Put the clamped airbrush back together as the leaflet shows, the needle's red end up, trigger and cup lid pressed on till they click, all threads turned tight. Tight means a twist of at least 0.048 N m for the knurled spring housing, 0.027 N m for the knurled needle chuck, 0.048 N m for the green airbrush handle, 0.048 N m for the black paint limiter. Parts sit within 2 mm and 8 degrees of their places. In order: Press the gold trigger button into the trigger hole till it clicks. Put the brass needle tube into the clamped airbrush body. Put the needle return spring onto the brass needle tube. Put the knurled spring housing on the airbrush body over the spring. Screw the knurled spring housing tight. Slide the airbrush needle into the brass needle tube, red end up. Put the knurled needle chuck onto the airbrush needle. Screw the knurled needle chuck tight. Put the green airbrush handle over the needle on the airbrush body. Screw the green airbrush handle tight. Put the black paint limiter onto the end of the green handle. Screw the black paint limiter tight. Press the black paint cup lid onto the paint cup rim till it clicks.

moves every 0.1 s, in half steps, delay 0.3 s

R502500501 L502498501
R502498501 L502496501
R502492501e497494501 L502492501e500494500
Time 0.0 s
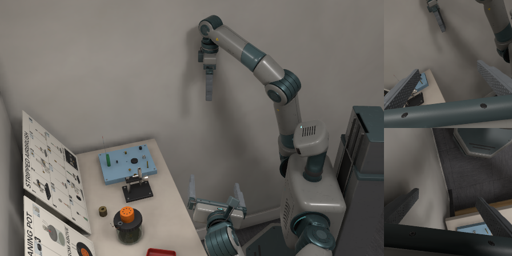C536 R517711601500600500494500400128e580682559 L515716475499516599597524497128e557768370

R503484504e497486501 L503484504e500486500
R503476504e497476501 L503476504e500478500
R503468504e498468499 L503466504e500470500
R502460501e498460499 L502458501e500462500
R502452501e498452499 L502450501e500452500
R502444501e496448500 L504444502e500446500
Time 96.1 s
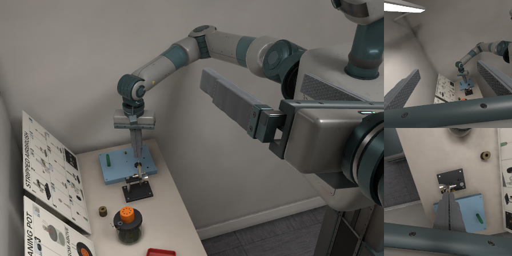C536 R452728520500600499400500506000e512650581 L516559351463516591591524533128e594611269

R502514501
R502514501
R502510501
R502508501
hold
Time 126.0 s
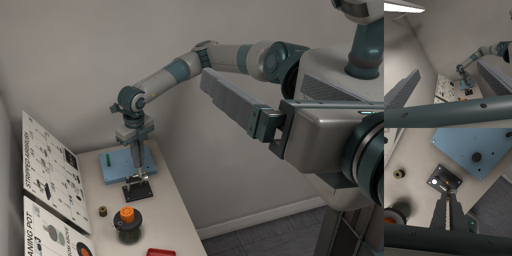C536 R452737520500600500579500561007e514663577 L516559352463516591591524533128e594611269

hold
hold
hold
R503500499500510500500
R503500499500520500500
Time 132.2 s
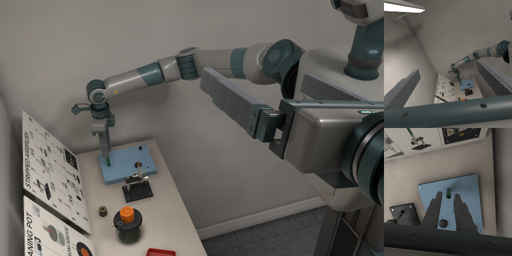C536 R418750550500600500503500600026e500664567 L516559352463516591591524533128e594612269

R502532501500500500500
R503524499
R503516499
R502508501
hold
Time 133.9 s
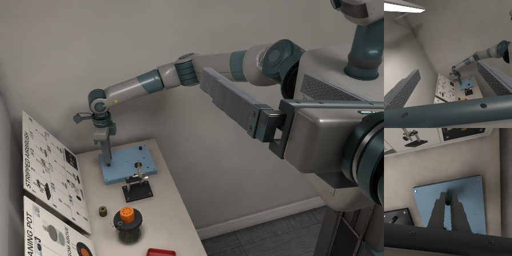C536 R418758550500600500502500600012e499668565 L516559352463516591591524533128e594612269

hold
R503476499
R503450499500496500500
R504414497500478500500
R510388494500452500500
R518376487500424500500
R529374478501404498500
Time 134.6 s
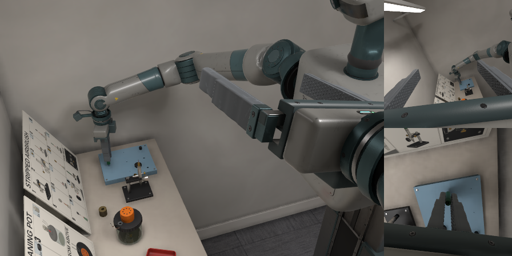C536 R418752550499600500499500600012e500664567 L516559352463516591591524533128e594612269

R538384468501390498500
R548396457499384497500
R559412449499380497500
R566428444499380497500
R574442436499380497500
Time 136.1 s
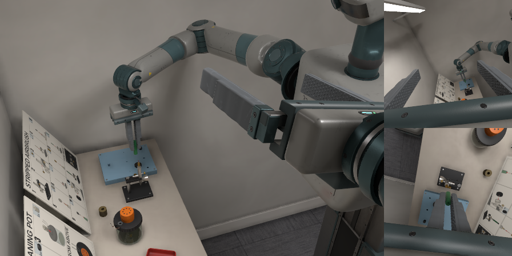C536 R451720520500600500411500454012e510645581 L516559351463516591591524533128e594612269

hold
hold
R502498501
hold
hold
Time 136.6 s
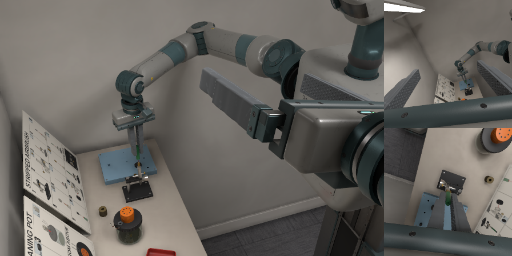C536 R452723519500600500413500451012e510646581 L516559351463516591591524533128e594612269

R501500503
R503502504
R504504506
R503506504
R503506504
R502506501
R502506501
R503508499
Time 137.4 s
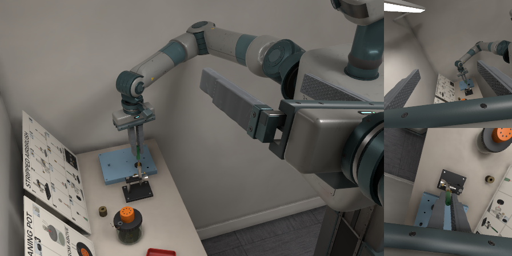C536 R452724520500600500413500451012e510646581 L516559351463516591591524533128e594612269

R503508499
R502510501
R502512501
R502514501
R502514501
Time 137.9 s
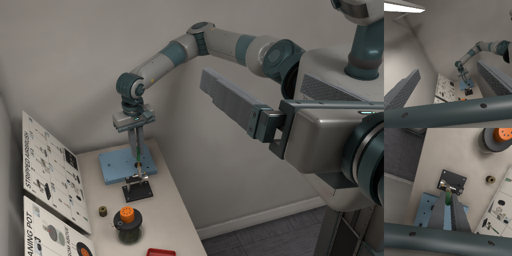C536 R452726519500600500413500451012e510646580 L516559351463516591591524533128e594612269

R502514501
R502512501
R502512501
R502512501
R503510499
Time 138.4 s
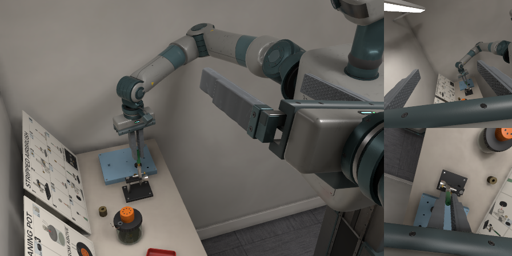C536 R452729520500600500413500451012e510648580 L516559351463516591591524533128e594612269

R503508499
R503506499
R502504501
R502504501
R502504501
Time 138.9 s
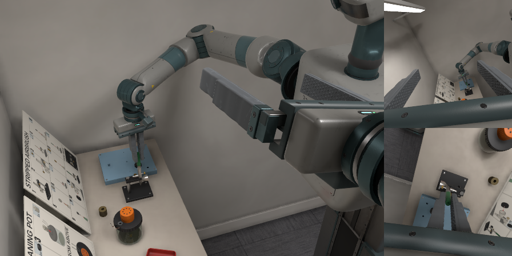C536 R452731520500600500413500451012e510649580 L516559351463516591591524533128e594612269

R502504501
hold
hold
hold
hold
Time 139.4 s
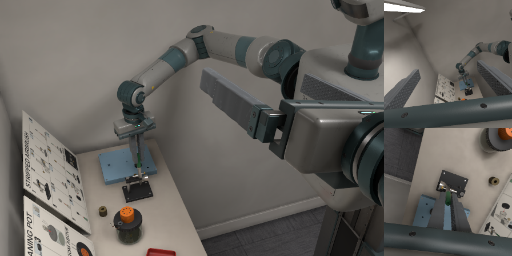C536 R452732520500600500413500451012e510649580 L516559351463516591591524533128e594612269

R502502501500522500500
R502502501500548500500
R502502501500582500500
R502500501500608500500
R502500501500626500500
R502500501500636500500
R502500501500640500500
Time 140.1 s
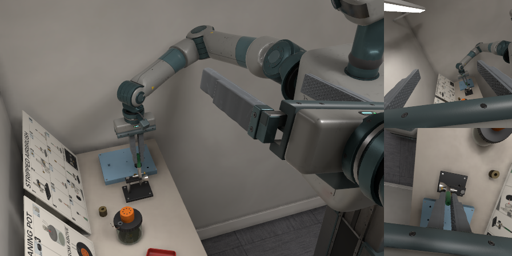C536 R452732520500600500403500478012e510650580 L516559351463516591591524533128e594612269

R502500501500640500500
R502500501500640500500
R502500501500640500500
R502500501500640500500
R502500501500638500500
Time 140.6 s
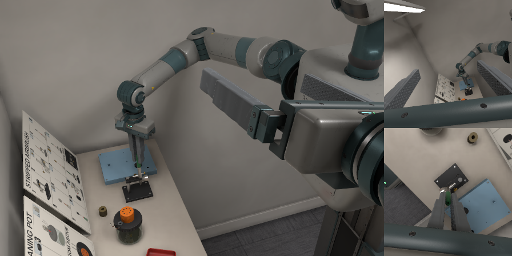C536 R452732520500600500424500565012e511651580 L516559351463516591591524533128e594612269

R502500501500638500500
R502500501500638500500
R502500501500640500500e499506497
R502500501500640500500
R502500501500640500500
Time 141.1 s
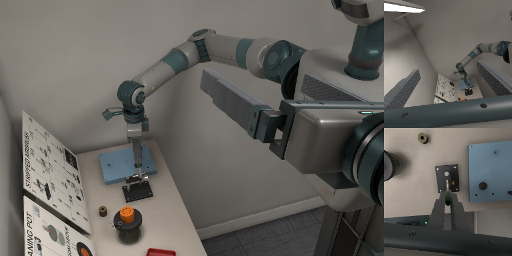C536 R452732519500600500511500599012e511653580 L516559351463516591591524533128e594612269

R502500501500638500500
R502500501500638500500
R502500501500636500500
R502498501500618500500
R502498501500590500510
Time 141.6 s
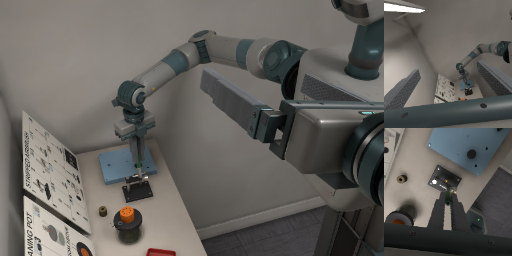C536 R452732519500600500588500547012e512654579 L516559351463516591591524533128e594612269

R502498501500536500507
R502498501500482500500
R502500501500428500500
R502498501500392500500
R502498501500370500500
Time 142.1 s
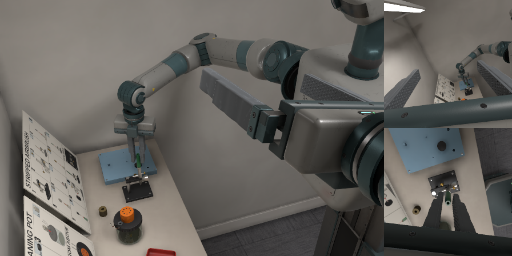C536 R452732519500600500599500486019e512656579 L516559351463516591591524533128e594612269

R502498501500360500500
R502498501500356500500
R502498501500356500500
R502498501500356500500
R503498499500354500500
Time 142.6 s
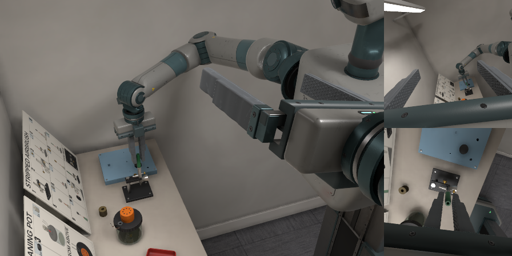C536 R452732520500600500580500560019e511654579 L516559351463516591591524533128e594612269

R503498499500354500500
R503498499500354500500
R502498501499356502500
R502500501500356500500
R502498501500356500500
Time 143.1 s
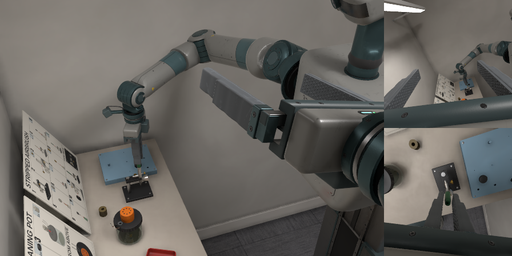C536 R452732520500600501492499600019e511652579 L516559351463516591591524533128e594612269

R502498501500354500500
R502498501500354500500
R502498501500356500500
R502498501500356500500
R503498499500356500500
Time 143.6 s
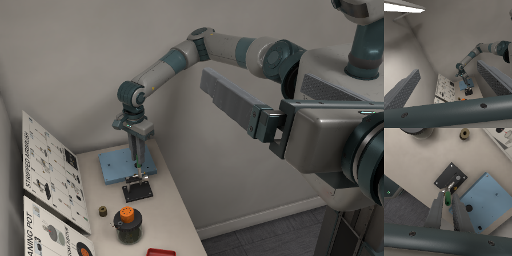C536 R452732520500600500411500546019e510650580 L516559351463516591591524533128e594612269

R503498499500354500500
R503498499500354500500
R502498501500354500500
R502498501500356500500
R502498501500356500500
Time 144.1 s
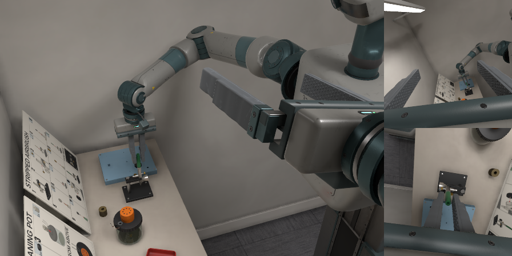C536 R452732520500600500414500449019e510649580 L516559351463516591591524533128e594612269

R502500501500360500500
R502500501500378500500
R502498501500406500481
R502498501500460500500
R502498501500516500500
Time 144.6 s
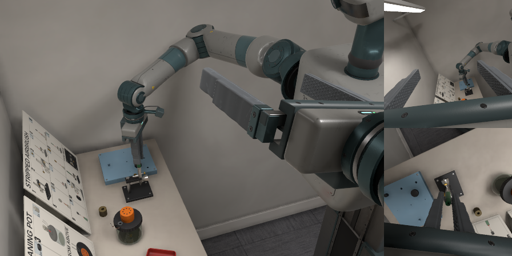C536 R452733520500600500496500400019e510648580 L516559351463516591591524533128e594612269

R502498501500570500500
R502498501500608500500
R502498501500632500500
R502498501500640500500e496500498
R502498501500644500500
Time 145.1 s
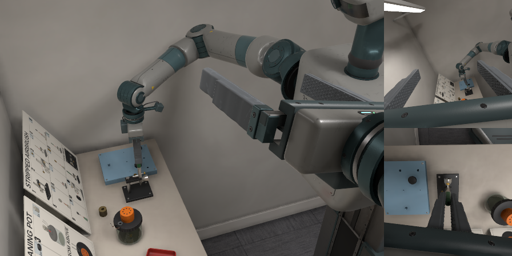C536 R452733520500600500502500400012e510648580 L516559351463516591591524533128e594612269

R502498501500644500500
R502498501500644500500
R502498501500644500500
R502498501500646500500
R502498501500646500500
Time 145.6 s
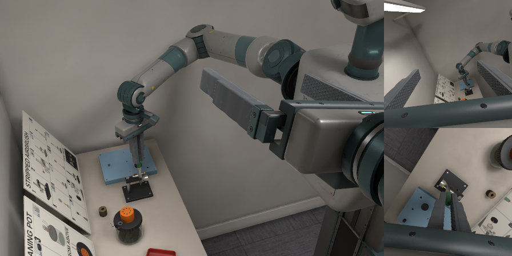C536 R452733519500600500418500442012e510649580 L516559351463516591591524533128e594612269

R502498501500646500500
R502498501500644500500
R502498501500644500500
R502498501500644500500
R502498501500646500500
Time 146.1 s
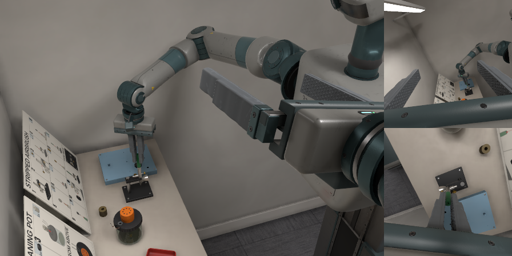C536 R452733519500600500408500539012e510650580 L516559351463516591591524533128e594612269

R502498501500646500500
R502498501500646500500
R502498501500644500500
R502498501500644500500
R502498501500644500500
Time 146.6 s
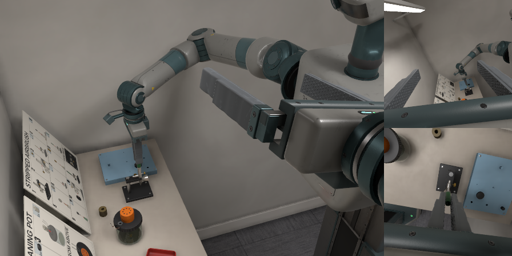C536 R452733519500600500484500599012e511652580 L516559351463516591591524533128e594612269

R502498501500646500500
R502498501500646500500
R502498501500646500500
R502498501500642500500
R502498501500622500500
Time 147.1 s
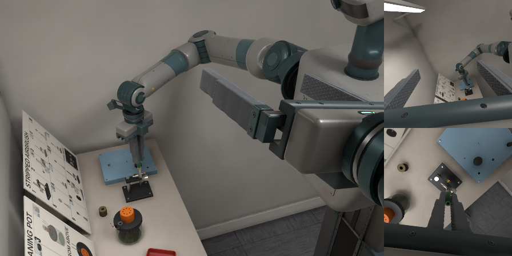C536 R452733520500600500575500566012e512654579 L516559351463516591591524533128e594612269

R502498501500596500500
R502498501500562500500
hold
hold
hold
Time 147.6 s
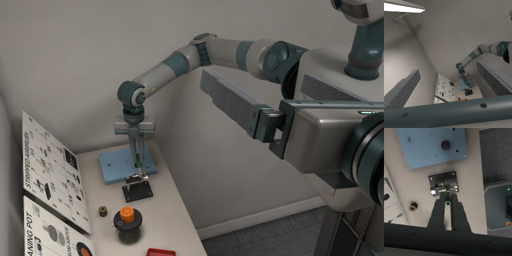C536 R452733520500600500599500486012e512656579 L516559351463516591591524533128e594612269

hold
hold
R502498501500478500510
R502498501500452500507
R502498501500414500500
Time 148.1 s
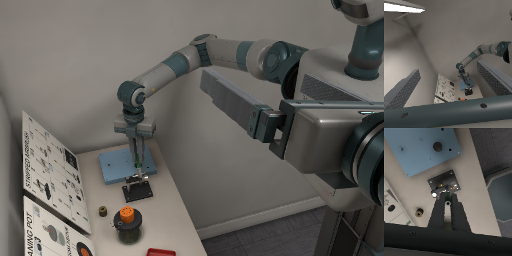C536 R452733520500600500597500477012e512656579 L516559351463516591591524533128e594612269

R502498501500386500500
R502498501500368500500
R502498501499360502500
R502498501499356502500e493484501
R503498499499356502500
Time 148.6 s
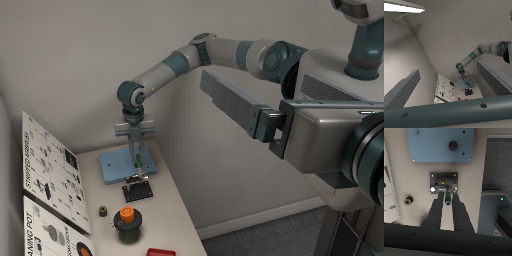C536 R452733520501600500594499534019e512655579 L516559351463516591591524533128e594612269

R503498499500356500500
R503498499500356500500
R502498501500354500500
R502498501499354502500
R502500501499354502500
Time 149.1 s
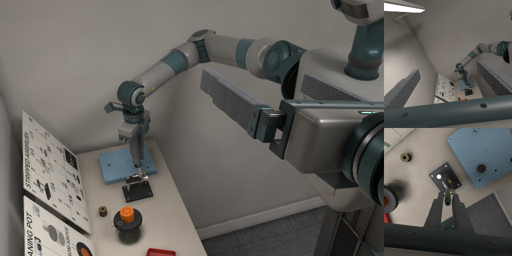C536 R452733520501600500522500598019e511652579 L516559351463516591591524533128e594612269

R502498501499356502500
R502498501500356500500
R503498499500356500500
R503498499500354500500
R502498501500354500500
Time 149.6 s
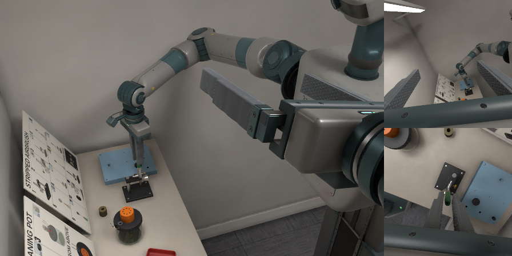C536 R452733520500600500429500570019e511651580 L516559351463516591591524533128e594612269

R502498501500354500500
R502498501500356500500
R502498501500356500500
R502498501500356500500
R502498501500356500500
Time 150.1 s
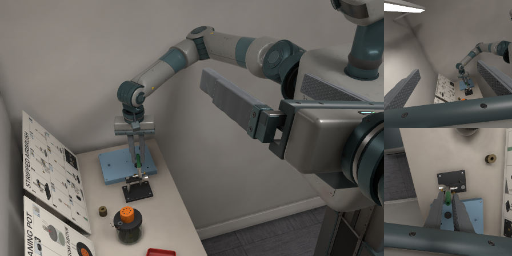C536 R452733520500600500403500477019e510650580 L516559351463516591591524533128e594612269

R502498501500356500500
R503500499500354500500
R503500499500358500500
R502498501500378500500
R502498501500406500481
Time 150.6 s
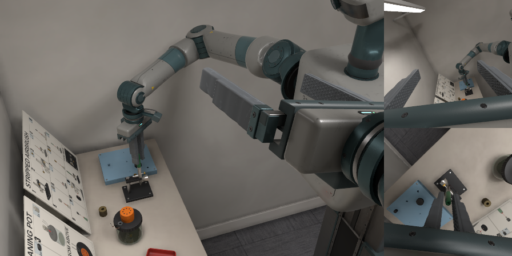C536 R452733520500600500468500405019e510649580 L516559351463516591591524533128e594612269

R502498501500460500500
R502498501500516500500
R502498501500572500500
R502498501500610500500
R502498501500630500500
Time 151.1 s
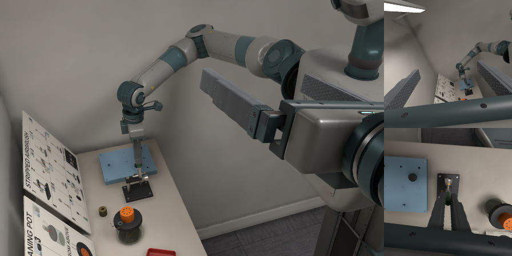C536 R452733520500600500520500402012e509648580 L516559351463516591591524533128e594612269

R502498501500640500500e498500499
R502498501500642500500
R502498501500644500500
R502498501500644500500
R502498501500646500500
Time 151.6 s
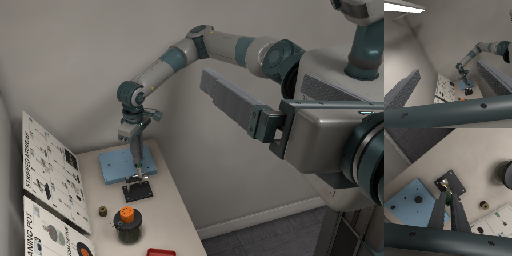C536 R452733520501600500439500421012e510649580 L516559351463516591591524533128e594612269

R502498501500646500500
R502498501502646501500
R502498501502644501500
R502498501500644500500
R502498501499644502500
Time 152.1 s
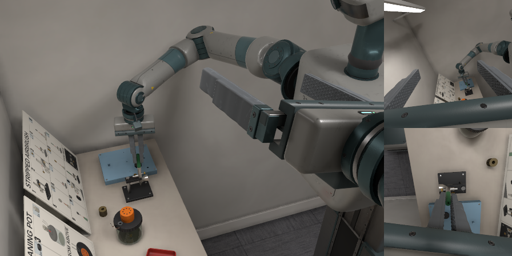C536 R452733520501600500400501510012e510650580 L516559351463516591591524533128e594612269

R502498501500646500500
R502498501500646500500
R502498501500646500500
R502498501500644500500
R502498501500644500500
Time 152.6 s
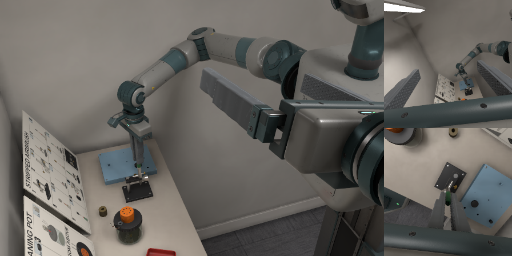C536 R452733520500600500455501589012e511651580 L516559351463516591591524533128e594612269

R502498501500644500500
R502498501500646500500
R502498501500646500500
R502498501500646500500
R502498501500644500500
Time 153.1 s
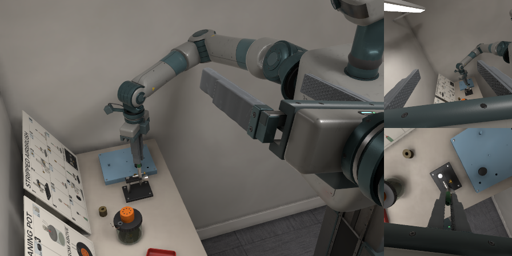C536 R452733519500600500552500585012e512653580 L516559351463516591591524533128e594612269

R502498501500640500500e498510495
R502498501500622500500
R502498501500598500500
R502498501500562500500
hold
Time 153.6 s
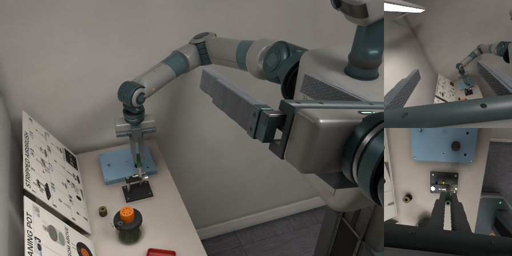C536 R452733519500600500600500505012e512655579 L516559351463516591591524533128e594612269

R502498501500512500500
hold
hold
hold
R502498501500478500510
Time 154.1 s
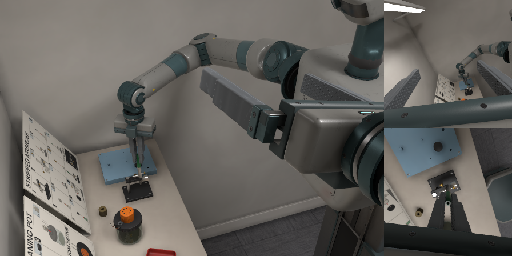C536 R452733519500600500597500478012e512656579 L516559351463516591591524533128e594612269

R502498501500452500507
R502498501500416500500
R502498501500388500500
R502498501500368500500
R502498501500360500500
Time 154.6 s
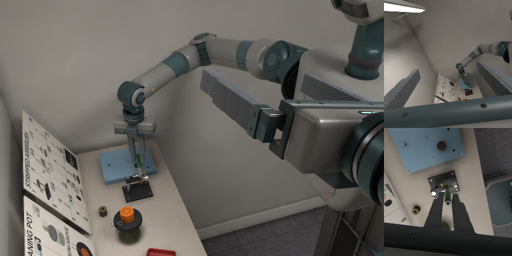C536 R452733520500600500600500499019e512655579 L516559351463516591591524533128e594612269

R502500501500356500500
R502498501499356502500
R503498499499354502500
R503498499500354500500
R503498499500354500500
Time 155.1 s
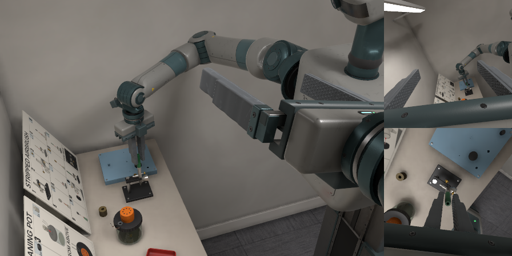C536 R452733520500600500559500581019e511653579 L516559351463516591591524533128e594612269

R502498501500356500500
R502498501500356500500
R504500502500356500500
R502498501500356500500
R502498501500354500500
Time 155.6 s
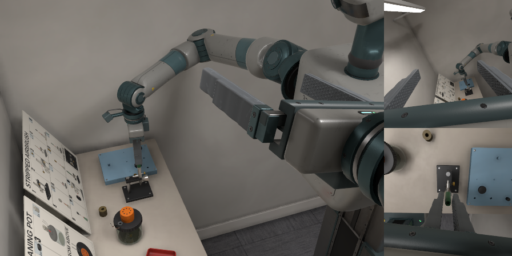C536 R452733520500600500462500593019e511652579 L516559351463516591591524533128e594612269

R502498501500354500500
R502498501500354500500
R503498499500356500500
R503498499500356500500
R503498499500356500500
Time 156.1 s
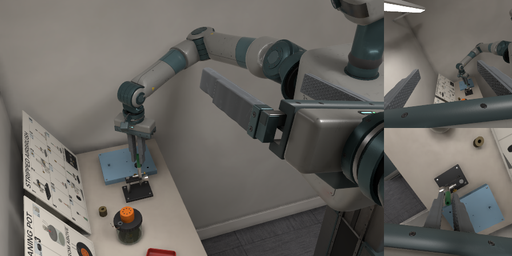C536 R452733520500600500401500517019e510650580 L516559351463516591591524533128e594612269

R502498501500354500500
R502498501500354500500
R502498501500356500500
R502498501500356500500
R502498501500360500500
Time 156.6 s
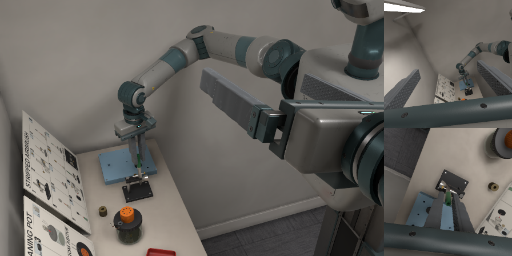C536 R452733520500600500433500425019e510649580 L516559351463516591591524533128e594612269

R502498501500378500500
R502498501500406500481
R502498501500460500500
R502500501500516500500
R502500501500572500500
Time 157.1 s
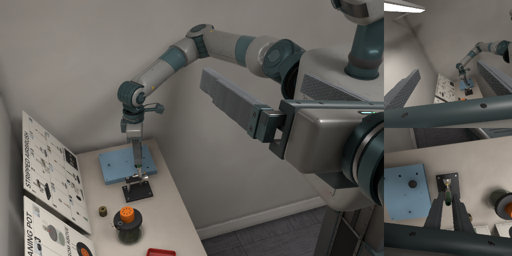C536 R452733520500600500517500401012e510648580 L516559351463516591591524533128e594612269

R502500501500612500500
R502500501500634500500
R502500501500644500500e496500498
R502500501500648500500
R502500501500648500500
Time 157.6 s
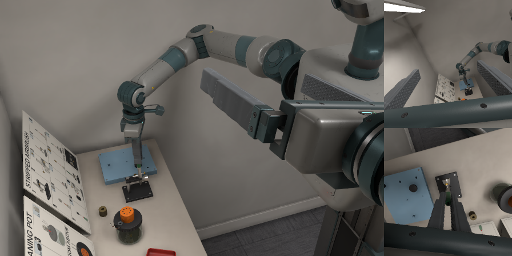C536 R452733519500600500473500404012e510649580 L516559351463516591591524533128e594612269

R502500501500648500500
R502500501500648500500
R502500501500648500500
R502500501500648500500
R502500501500648500500
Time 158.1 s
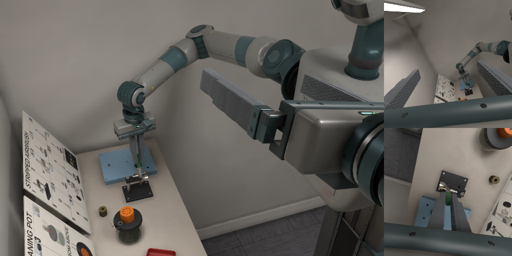C536 R452733519500600500404500473012e510649580 L516559351463516591591524533128e594612269

R502500501500650500500
R502500501500650500500
R502500501500648500500
R502500501500648500500
R502500501500648500500
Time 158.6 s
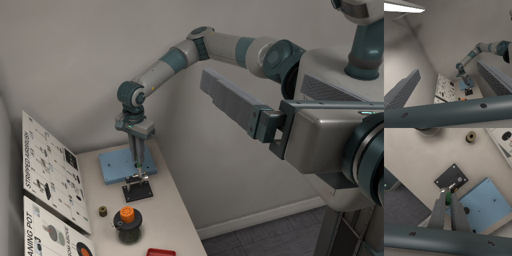C536 R452733519500600500428500569012e510650580 L516559351463516591591524533128e594612269

R504500502500648500500
R504500502500648500500
R502500501500650500500
R502500501500646500500
R502500501500626500500
